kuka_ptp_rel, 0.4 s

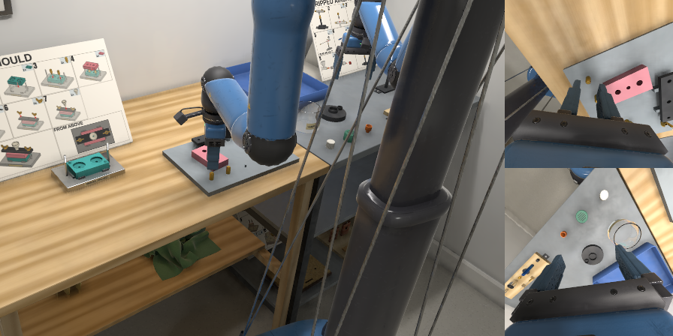R joints 15 12 99 0 -111 2, 486 -325 198, 0 0 -100, 30 96 0, 94. L joints -6 -12 104 0 -91 -105, 355 187 73, 0 0 -100, 93 -37 0, 32. Torso joints 845. Base. Camera -693 681 844, 71 -42 -56, -45 -89 10

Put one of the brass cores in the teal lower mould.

R: PTP_REL {A1 -0.02, A2 0.09, A3 -0.17, A4 -0.01, A5 0.05, A6 0.02}
L: PTP_REL {A1 0.07, A2 0.21, A3 -3.06, A4 0.00, A5 2.81, A6 -0.07}
